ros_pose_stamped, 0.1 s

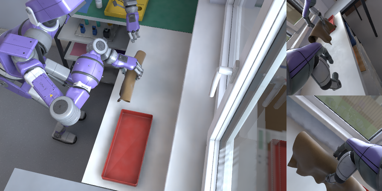R 531 -72 903, 23 1 -97, 97 12 23, 43, tips 16 11 124, 21 70 125, 4 69 125, -13 68 122. L 461 198 842, 16 -3 -99, -28 96 -7, 17, tips 17 -24 106, 17 -70 108, 6 -43 74, -10 -40 66. Camera 758 -858 1970, -12 53 -84, 97 23 1
right_pose: {position: {x: 0.5306, y: -0.0724, z: 0.9033}, orientation: {x: 0.660, y: 0.742, z: 0.082, w: 0.081}}
right_gripper: {position: 0.0435}
right_thumb: {thumb_x: 0.0164, thumb_y: 0.0112, thumb_z: 0.1242}
right_index: {index_x: 0.0214, index_y: 0.0704, index_z: 0.1252}
right_middle: {middle_x: 0.0038, middle_y: 0.0689, middle_z: 0.1249}
right_ring: {ring_x: -0.0128, ring_y: 0.0675, ring_z: 0.1222}
left_pose: {position: {x: 0.4606, y: 0.1979, z: 0.8416}, orientation: {x: -0.145, y: 0.986, z: -0.026, w: 0.077}}
left_gripper: {position: 0.0172}
left_thumb: {thumb_x: 0.0170, thumb_y: -0.0243, thumb_z: 0.1062}
left_index: {index_x: 0.0170, index_y: -0.0695, index_z: 0.1076}
left_middle: {middle_x: 0.0063, middle_y: -0.0435, middle_z: 0.0740}
left_ring: {ring_x: -0.0099, ring_y: -0.0398, ring_z: 0.0661}

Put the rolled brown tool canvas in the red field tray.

right_pose: {position: {x: 0.5480, y: -0.1208, z: 0.9005}, orientation: {x: 0.661, y: 0.737, z: 0.096, w: 0.098}}
right_gripper: {position: 0.0287}
right_thumb: {thumb_x: 0.0160, thumb_y: 0.0257, thumb_z: 0.1226}
right_index: {index_x: 0.0211, index_y: 0.0624, index_z: 0.1235}
right_middle: {middle_x: 0.0039, middle_y: 0.0663, middle_z: 0.1240}
right_ring: {ring_x: -0.0125, ring_y: 0.0640, ring_z: 0.1213}
left_pose: {position: {x: 0.4604, y: 0.1981, z: 0.8415}, orientation: {x: -0.145, y: 0.986, z: -0.025, w: 0.077}}
left_gripper: {position: 0.0171}
left_thumb: {thumb_x: 0.0169, thumb_y: -0.0241, thumb_z: 0.1062}
left_index: {index_x: 0.0167, index_y: -0.0694, index_z: 0.1075}
left_middle: {middle_x: 0.0063, middle_y: -0.0432, middle_z: 0.0748}
left_ring: {ring_x: -0.0099, ring_y: -0.0398, ring_z: 0.0662}
